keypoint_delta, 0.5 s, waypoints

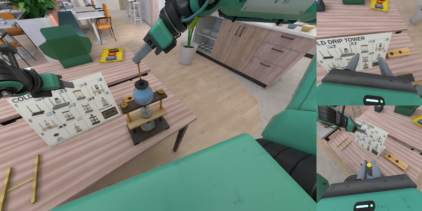R -62 152 321, -72 69 12, 16 0 99, 15. L -399 285 340, -15 71 69, 98 0 21, 60. Base. Camera 1362, 0 77 64, 100 0 0

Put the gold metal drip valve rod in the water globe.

R501570500500500505498501494 L500500500 B500500500
